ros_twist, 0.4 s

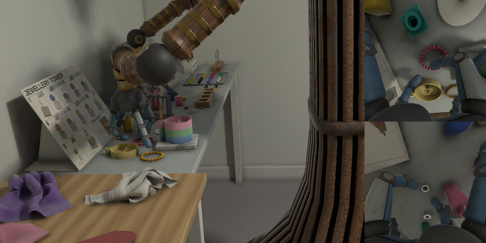R 656 -471 24, 0 0 -100, -34 94 0, 50, tips 0 -35 164, 146 0 157, 0 35 164, -146 0 157. L 597 11 24, 0 0 -100, -84 -55 0, 38, tips 0 29 163, 146 0 157, 0 -28 163, -146 0 158. Base. Camera 174 1620 566, 14 -95 -29, -99 -12 -9

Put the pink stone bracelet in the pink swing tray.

right_twist: {linear: {x: 0.000, y: 0.000, z: 0.000}, angular: {x: 0.00, y: 0.00, z: 0.00}}
right_gripper: {position: 0.050}
right_thumb: {thumb_x: 0.000, thumb_y: 0.000, thumb_z: 0.000}
right_index: {index_x: 0.000, index_y: 0.000, index_z: 0.000}
right_middle: {middle_x: 0.000, middle_y: 0.000, middle_z: 0.000}
right_ring: {ring_x: 0.000, ring_y: 0.000, ring_z: 0.000}
left_twist: {linear: {x: 0.000, y: 0.005, z: -0.027}, angular: {x: 0.00, y: 0.00, z: -0.02}}
left_gripper: {position: 0.028}
left_thumb: {thumb_x: 0.000, thumb_y: -0.012, thumb_z: 0.000}
left_index: {index_x: 0.000, index_y: 0.000, index_z: 0.000}
left_middle: {middle_x: 0.000, middle_y: 0.012, middle_z: 0.000}
left_ring: {ring_x: 0.000, ring_y: 0.000, ring_z: 0.000}
cmd_vel: {linear: {x: 0.000, y: 0.000}, angular: {z: 0.000}}
